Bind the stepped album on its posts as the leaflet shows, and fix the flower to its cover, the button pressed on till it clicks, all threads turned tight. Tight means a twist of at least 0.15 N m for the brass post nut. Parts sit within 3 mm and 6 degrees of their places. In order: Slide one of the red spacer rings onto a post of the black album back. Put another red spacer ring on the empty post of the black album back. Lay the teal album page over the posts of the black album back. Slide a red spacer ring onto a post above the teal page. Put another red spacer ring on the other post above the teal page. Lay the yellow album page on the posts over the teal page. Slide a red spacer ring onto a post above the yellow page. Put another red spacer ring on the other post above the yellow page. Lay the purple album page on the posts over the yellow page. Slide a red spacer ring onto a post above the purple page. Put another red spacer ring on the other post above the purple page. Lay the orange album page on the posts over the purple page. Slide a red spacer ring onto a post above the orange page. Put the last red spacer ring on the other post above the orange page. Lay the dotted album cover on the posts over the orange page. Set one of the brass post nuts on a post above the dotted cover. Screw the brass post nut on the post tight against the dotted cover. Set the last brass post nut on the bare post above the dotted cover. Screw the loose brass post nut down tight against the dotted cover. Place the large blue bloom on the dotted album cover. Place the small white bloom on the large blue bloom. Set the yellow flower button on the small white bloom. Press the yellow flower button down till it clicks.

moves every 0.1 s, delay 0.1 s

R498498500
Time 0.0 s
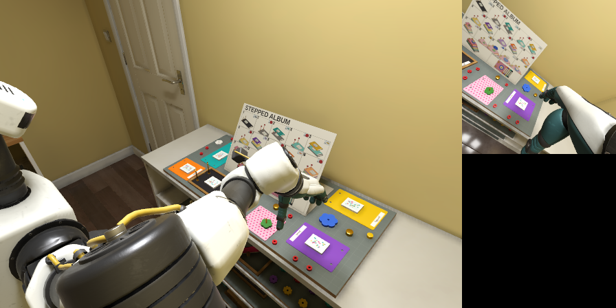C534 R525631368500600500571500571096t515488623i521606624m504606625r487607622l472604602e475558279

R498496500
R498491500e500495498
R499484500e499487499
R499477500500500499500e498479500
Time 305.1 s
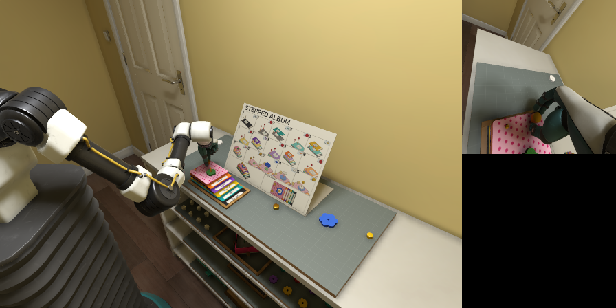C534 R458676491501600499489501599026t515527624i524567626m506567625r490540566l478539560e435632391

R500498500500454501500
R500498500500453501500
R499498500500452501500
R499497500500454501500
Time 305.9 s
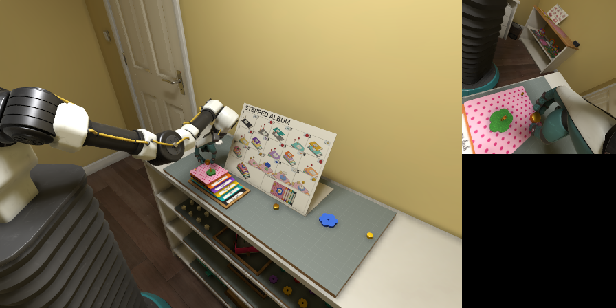C534 R458676492500600500402500519026t515527624i524567626m506567625r490540566l478539560e435614428

hold
hold
hold
R498499499500501500500t500504501i500494500m500496501
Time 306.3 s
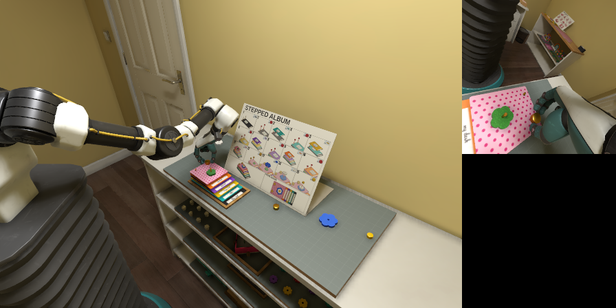C534 R458676491500600500402500518026t515527624i524567626m506567625r490540566l478539560e435614429

R498499499t500504501
R498498498501501500500t500505500i500494500m500495500
R499498498501501500500t500501500i500494500m500494500
R499498498500501500500t500501499i500494500m500494500
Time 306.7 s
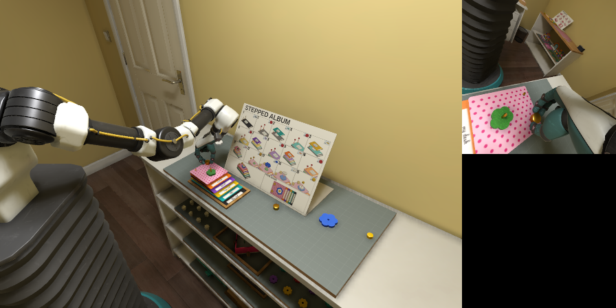C534 R458676491500600500402500519017t515529625i524561626m506563625r490540566l478539560e435614428

R498498499500502500500t500503499i499498499m500499499
R499498499t501514496i498496498m500496497r500500499l501500499
R500498499500504500500t502524493i498492497m500493496r500500497l501500497
R500498499500517500500t502522493i499491497
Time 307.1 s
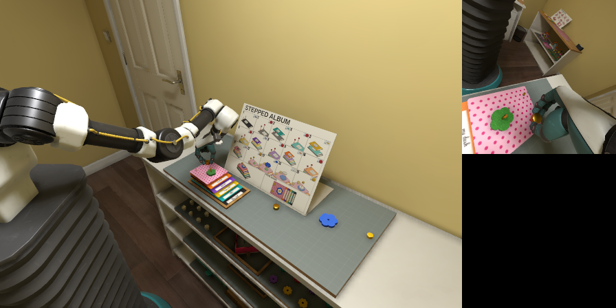C534 R458676491500600500402500521014t515531624i524559626m506561625r490540565l479539559e436615427

R499498499500531499500t502519494m499491497r500500497l501500497
R499498498500540499500t502520493i498489496m499490496r500500497l501501497
R499498499501545500500t503522492i497489496m499488495
R498498499501546500500t504524490i497488495m500487493r499500497l500500498
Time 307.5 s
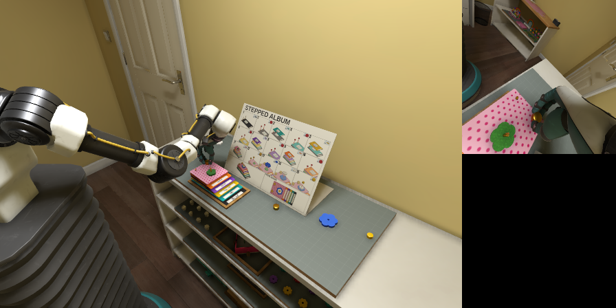C534 R458677491501600499421501562012t514533624i525559625m506561625r491540561l480539555e439622413

R498498499501547500500r499500497l500500498
R498498500500547500500t503517494i498492497m500491496l500500498
R499498500500547500500t504518494i497492497m499490496r500501498l500501498
R498498500500547500500t505521493i497491497m499489495r500501498
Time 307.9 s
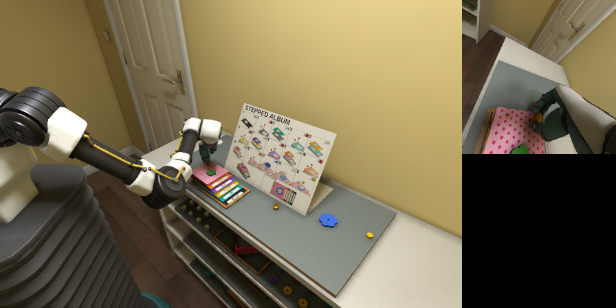C534 R458677491500600499476501597012t513533624i525558625m506561625r490540558l479540553e440628394

R499498500500547500500t505524491i497489496m500487494l500501499
R499498500500549500500i498488495r500501499l500501499
R499499500500552499500
R499499500499554499500m499487494r500502499
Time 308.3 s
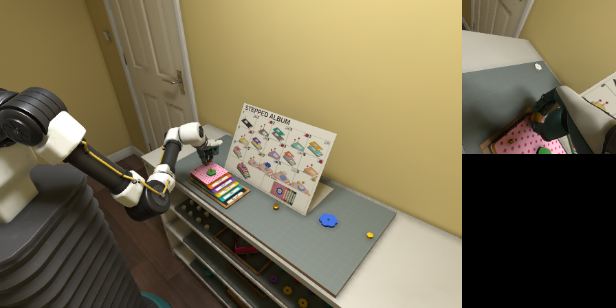C534 R458677491499600500552500586012t513533624i525558625m507561625r490541557l478541551e423639393

R499499500499555500500
R499499500499556500500t507524491l500501500
R499499499499556499500
R499498499499556499500
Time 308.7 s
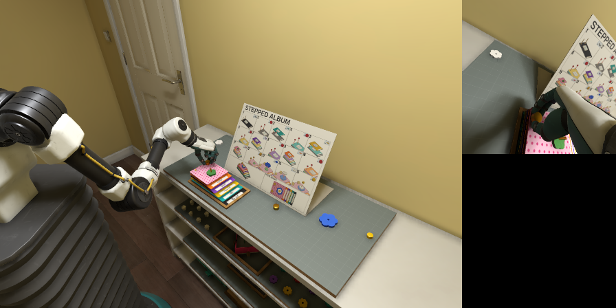C534 R458677491499600500597501524011t513533624i525558625m506561625r490543556l478542551e408640409

R499498499499556500500t507522492i497490497m499488495
R499498499500556500500t507525491i496489496m499487494
R499498499500555500500t507521493i497491497m500489495
R499498499499553500500t506519494i497492497m500490496
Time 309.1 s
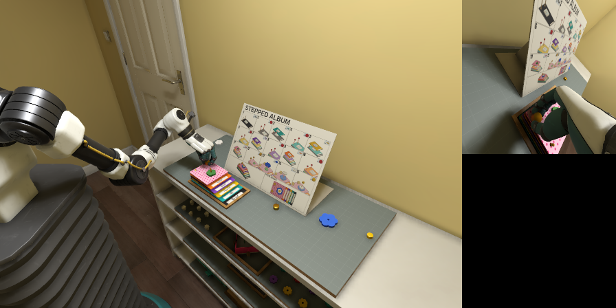C534 R458677491500600501590501456011t514533624i524558625m505561625r490543556l478542551e405634424

R499498498499549500500t507522492i497489496m500488495
R498498498500533500500t507525490i497488495m499487493
R498498498500514500500
hold
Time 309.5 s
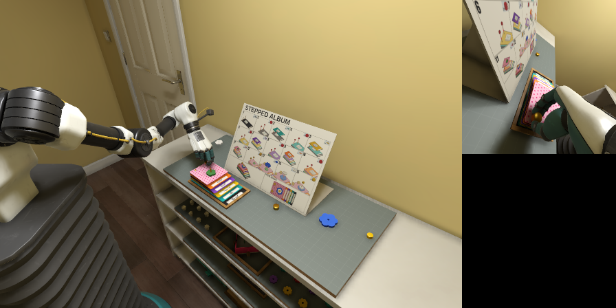C534 R458677491500600500551500414011t514533624i524558625m505561625r490543556l478542551e408618442

Rm500488494
R498498498
hold
Rt504514496i499493498m500493497
R499497499t500501500i500499500m500499500
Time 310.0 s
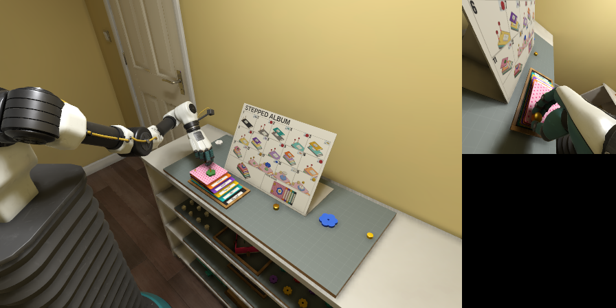C534 R458677491500600500551500414011t514533624i524558625m505561625r490543556l478542551e408618442

R499496499t500498500i500502500m500502500
Rt500496500i499504500m500504500
R499497499500491500500t501494499i500508499m500506499r500499502l500499501
R499498499500474500500t501494500i499508500m501506500r500499504l501498503
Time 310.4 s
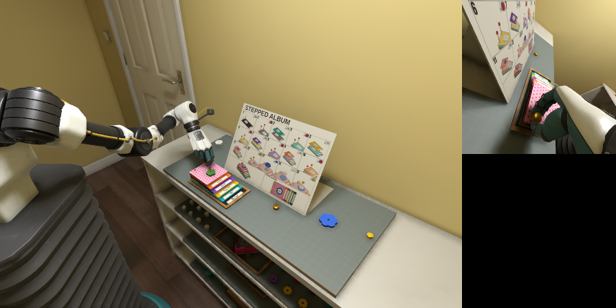C534 R458676491500600500551500414017t513530624i524561625m505564625r490543556l478542551e408618442

R499499498500459500500t501497500i500505500m501502500r500499503l501498506
R499498498501450500500r500499506l500499504
R499498499501445500500r500500504
R499498499500444499500r500500503l500500502
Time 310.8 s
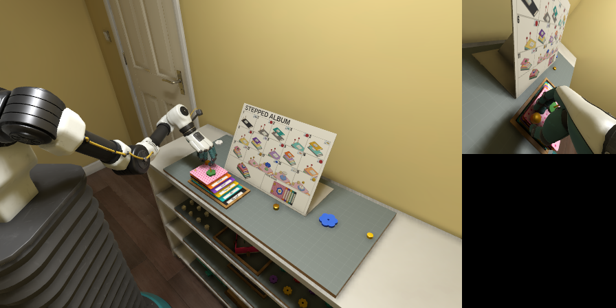C534 R458676491499600500587501451028t514525624i524568625m506568625r490541561l478540556e406631429

R499498499500443499500r500500502
R499498499500443500500
R499499499501443500500r500500502l500500501
R499499500501442500500r500499501l500500501
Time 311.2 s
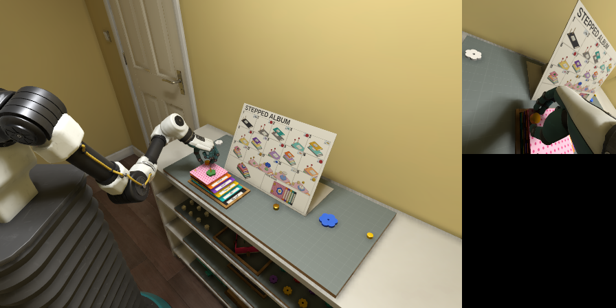C534 R458676491500600499596501528027t514525624i524568625m506567625r490541564l478540558e409640408

R499498500500444500500r500499501
R500498500500445501500
R499498500500447501500l501499501
R499498500501451501500
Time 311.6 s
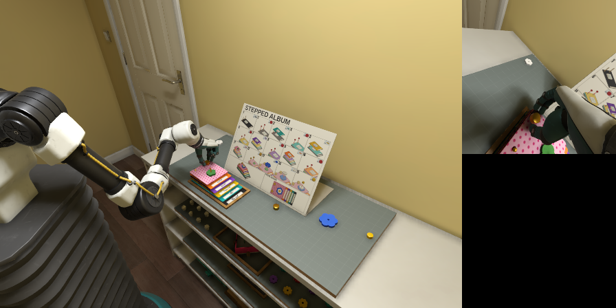C534 R458676491501600499545501589027t515525624i524568625m506567625r490540566l478540559e425638393

R499498500501453501500
R500498500500461501500
R500498500500478501500
hold
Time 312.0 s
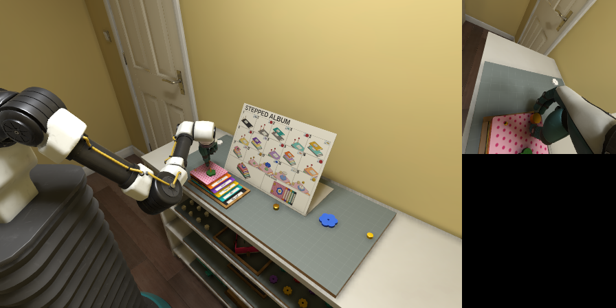C534 R458676491501600500481500598027t515525624i524568625m506567625r490540566l479539559e438630392

hold
hold
R500498500t500505500i500496500m500496500
R500499500
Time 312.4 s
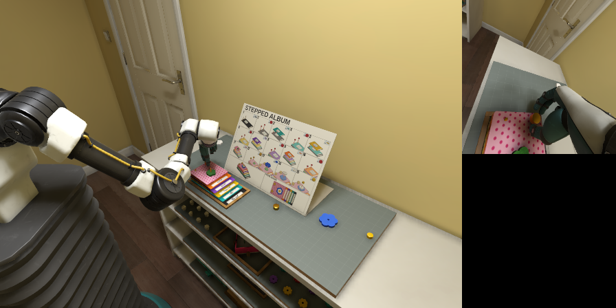C534 R458676491500600500475500597027t515525624i524568625m506567625r490540566l479539559e439629393

Rt500505500i500496500m500496500
Rt500504500i500496500m500496500
Rt500499500i500496500m500496500
Ri500495500m500496500
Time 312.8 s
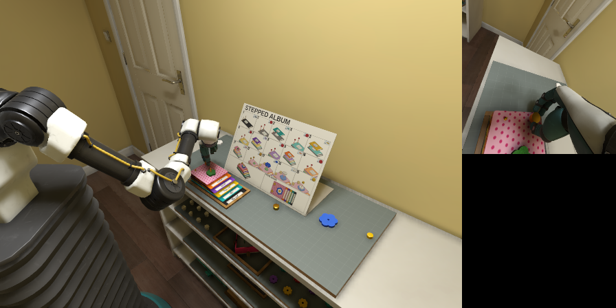C534 R458676491500600500475500597017t515530625i524563625m506562625r490540566l479539559e439629393

Rt500502500i499500500m501500500
Rt501513497i499496498m500496498r500500499l500500499
Rt503524492i498491496m500491495r500500497l500500497
R499498500500501500500t503529489i498487495m499488494l501500497
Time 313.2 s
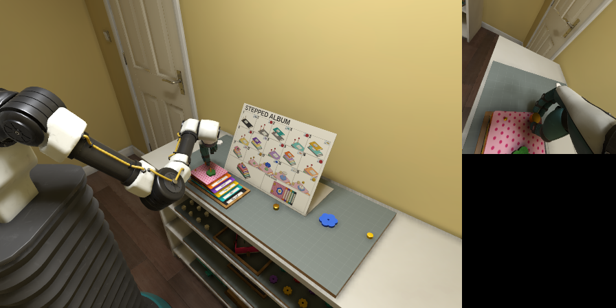C534 R458676491500600500475500597015t515531624i524561625m506560625r490540565l479539559e439629393

R499498500500508500500m499488494r500500497
R499499501500515500500i498487495r500500497l501501498
R499499500500519500500m500488494l500500498
R499499500500519500500r500500497l500500498
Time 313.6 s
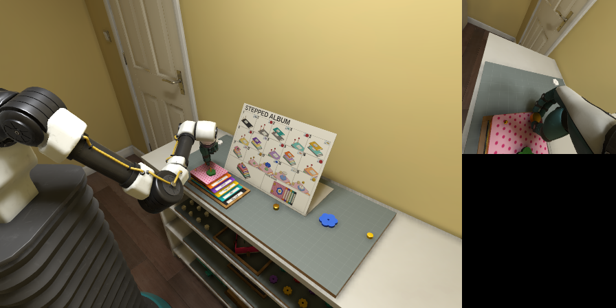C534 R458676491500600500489500599013t513532624i524560625m506560624r491540561l479539555e438630392

R499499500500520500500t506526489i497488496m500487494r500500497l500500498
R499499500500520500500
R498499499500519500500t508526490r499501498l500501498
R498499500500520499500
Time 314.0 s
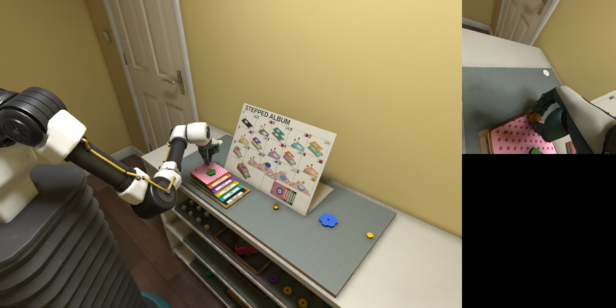C534 R458676491499600500517500599012t510533623i524560625m507561624r491540558l479540553e433633391

R498499500499520499500
R498499500499520500500t512525490i497487495m498486494r500501499l500501499
R498499500500520500500
R498499500500519500500
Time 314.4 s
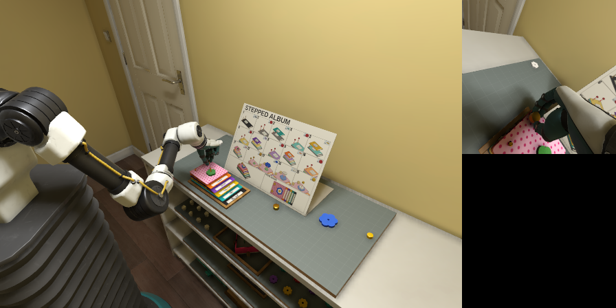C534 R458677491500600500547500588008t510536623i525562625m506555623r490541557l478541551e424638393

R498498500500519500500t512523491i496484494m500495498r500501499l500501499
R498498501500520500500
R498498501500520500500t513523491i496482493r500502499
R498498501500519500500
